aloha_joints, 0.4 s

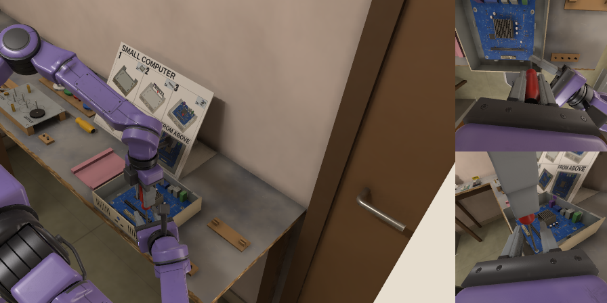R joints 14 73 129 125 137 17 -95, 414 -110 89, 39 87 -31, 91 -41 0, 36. L joints 111 -4 69 86 90 85 48, 413 -113 160, 0 1 -100, -16 -99 0, 24. Torso joints 755. Base. Camera -56 -701 974, 60 45 -66, 65 -75 8
[1.944, -0.065, 1.212, 1.502, 1.567, 1.480, 0.840, 0.25, 0.247, 1.279, 2.250, 2.185, 2.387, 0.291, -1.666, 0.39, 0.755, 0.000, 0.000, 0.000]

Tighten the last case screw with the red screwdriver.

[1.945, -0.063, 1.213, 1.509, 1.565, 1.477, 0.848, 0.12, 0.246, 1.279, 2.250, 2.184, 2.387, 0.291, -1.667, 0.39, 0.755, 0.000, 0.000, 0.000]
